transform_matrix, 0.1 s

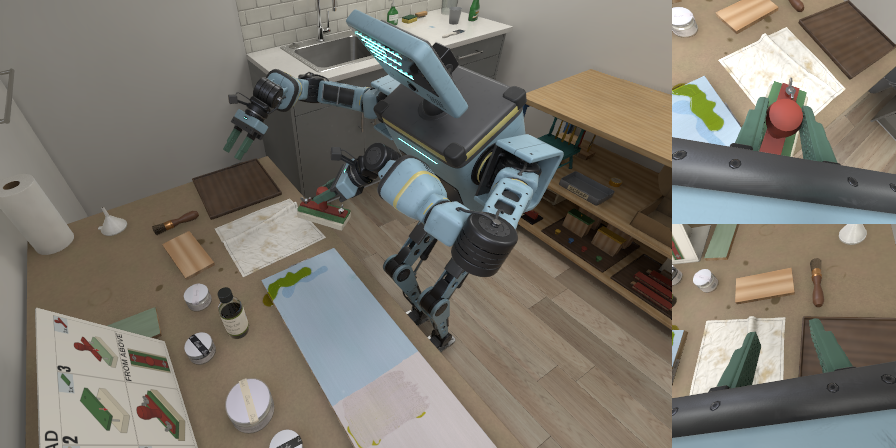R 606 -342 223, 75 15 -64, 20 -98 0, 54. L 478 -24 205, 52 -58 -63, -74 -67 0, 34. Base. Camera 848 704 845, -36 -64 -68, -85 52 -4
right matrix: 0.631 0.203 0.748 0.606 0.131 -0.979 0.154 -0.342 0.764 0.001 -0.645 0.223; gripper: 0.054
left matrix: 0.416 -0.745 0.522 0.478 -0.469 -0.668 -0.578 -0.024 0.779 -0.004 -0.627 0.205; gripper: 0.034
base: 0.000 0.000 0.000

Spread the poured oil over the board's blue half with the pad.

right matrix: 0.631 0.203 0.749 0.606 0.131 -0.979 0.155 -0.343 0.764 0.000 -0.645 0.223
left matrix: 0.415 -0.744 0.523 0.477 -0.468 -0.668 -0.579 -0.025 0.780 -0.005 -0.626 0.206; gripper: 0.000
base: -0.001 0.029 0.002
